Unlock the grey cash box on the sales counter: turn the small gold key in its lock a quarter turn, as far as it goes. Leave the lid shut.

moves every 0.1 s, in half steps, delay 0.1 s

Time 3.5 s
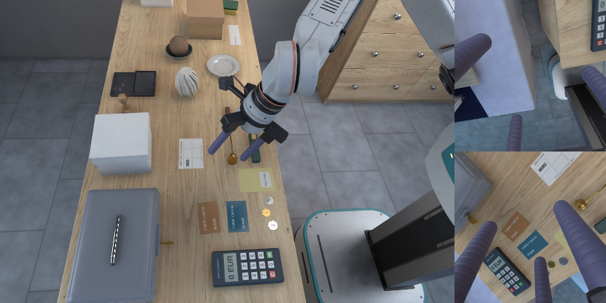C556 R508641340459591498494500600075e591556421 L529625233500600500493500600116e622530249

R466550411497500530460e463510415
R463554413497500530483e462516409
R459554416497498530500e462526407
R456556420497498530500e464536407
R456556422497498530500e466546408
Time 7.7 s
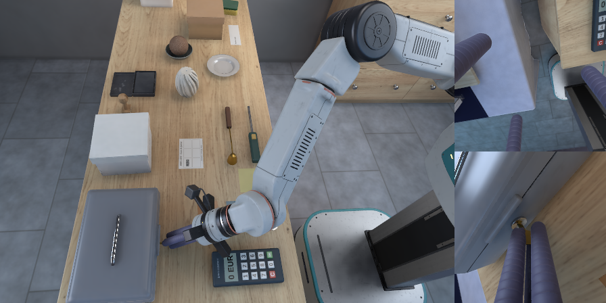C556 R477676299423563491498512599010e570582374 L529625233500600500493500600116e622530249

R504500501465512492507
R504500503465512492500
R504500503465512492500
R504500503465514490500
R504500503467514491500e492532535
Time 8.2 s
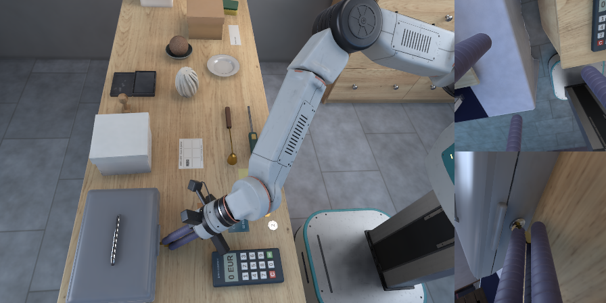C556 R477677299426563477510544589010e569586385 L529625233500600500493500600116e622530249

R504500503467514493500
R504500503465514492500
R504500503465514490500
R504500503465514490500e496552540
R504500503465516490500e498578550
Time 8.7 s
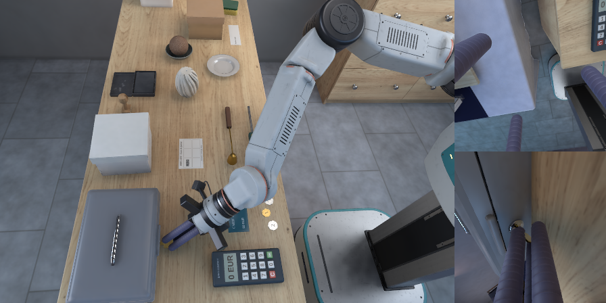C556 R477677298427559465523569569010e567594396 L529625233500600500493500600116e622530249

R504500503465516490505e501590547
R502500502465514490500e506596541 Le488506500
R502500502467514491500e512596536
R501500504467516491500e516598527
R501500504465518490500e520598517
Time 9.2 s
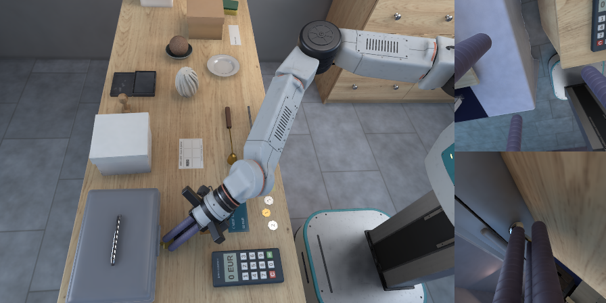C556 R477677298427551454534585540011e569617410 L529625233500600500493500600116e622530249

R501500504467516491500e522592512
R501502504469514491500e523582506
R501502504473514492500e520566499
R501502506481512491500e517550495
R501502506487508490500
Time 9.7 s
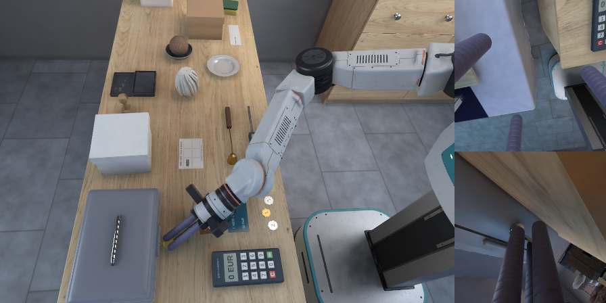C556 R478677297424541449541591512012e575640415 L529625233500600500493500600116e622530249

R501502506491508492500
R501500506493506493500
hold
hold
R502498502500500500500
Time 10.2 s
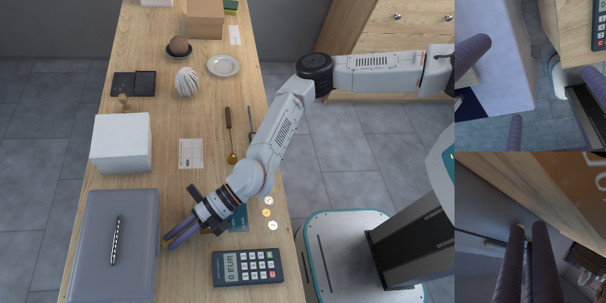C556 R478677297424540448542591508012e577644415 L529625233500600500493500600116e622530249

hold
hold
hold
R502498502500500500500
hold
hold
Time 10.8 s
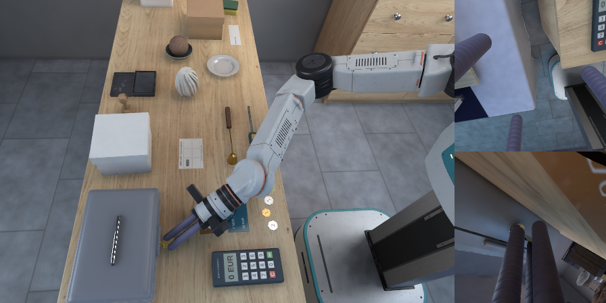C556 R478677297423538448540591509012e577645415 L529625233500600500493500600116e622530249

hold
R502498502498500498511
hold
hold
hold
hold
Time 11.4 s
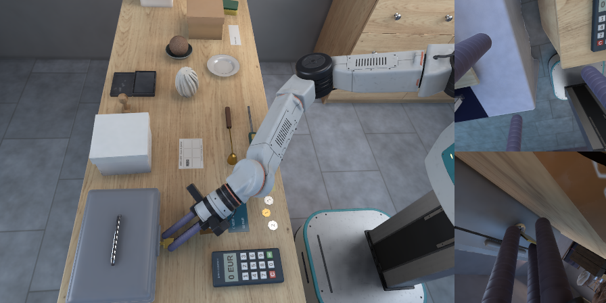C556 R477677298424539448540591509023e577645415 L529625233500600500493500600116e622530249

hold
hold
hold
R502498498
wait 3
R509498508502500500500
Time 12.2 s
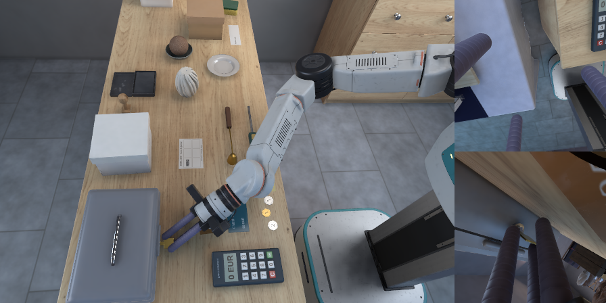C556 R477677297424539448540591509023e577645414 L529625233500600500493500600116e622530249

R516496515504498503500e510514512
R527492521503498505500e519524521
R535490524505498505500e523526524
R538482526507496505500e526528526
R542476527507496505500e530532527
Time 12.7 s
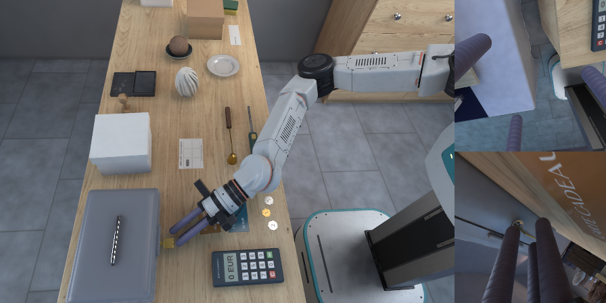C556 R483676301423539449538592513023e581649419 L529625233500600500493500600116e622530249

R542470527509496506500e530532525
R538466526509496506540e522518526
R531470521507496505540
R522478514504498503540
R511486506502498502540
